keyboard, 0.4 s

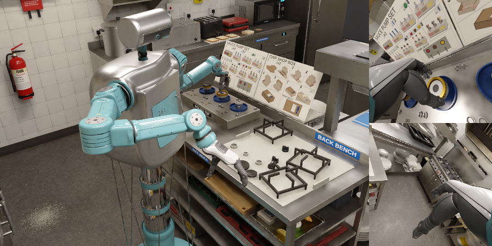R 98 687 900, 0 100 0, 89 0 -46, 96, tips 15 -12 123, 21 106 124, 4 106 125. L 200 854 2037, 0 100 0, -50 0 -87, 71, tips 15 -3 125, 21 -90 126, 4 -89 125. Base. Camera 1006, -2 47 88, 100 5 0

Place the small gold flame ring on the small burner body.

L> d38 r9 s81 e13 x11 thumb 0 -4 0 index 0 5 0 middle 0 5 0
